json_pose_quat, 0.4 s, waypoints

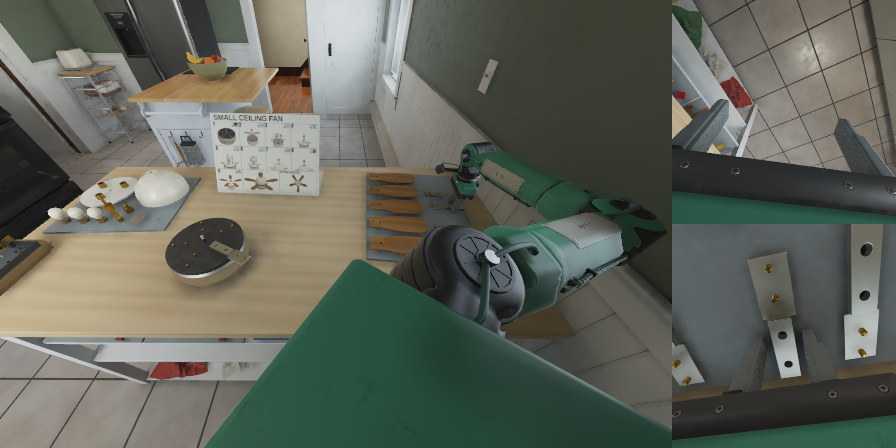R 109 -847 21, 0 0 -100, 48 -88 0, 38. L 479 463 367, 0 0 -100, 0 100 0, 110. Base. Head -55 45. Camera 98 -67 570, 41 -58 -71, -82 -58 0
{"right": {"position": [0.109, -0.847, 0.021], "rotation": [0.000, 0.969, 0.249, -0.002], "gripper": 0.038}, "left": {"position": [0.479, 0.463, 0.367], "rotation": [0.001, 0.000, -1.000, 0.000], "gripper": 0.110}, "base": [0.000, 0.000, 0.000], "head": [-0.957, 0.786]}

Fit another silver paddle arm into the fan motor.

{"right": {"position": [0.109, -0.847, 0.022], "rotation": [-0.002, 0.967, 0.253, 0.002], "gripper": 0.000}}
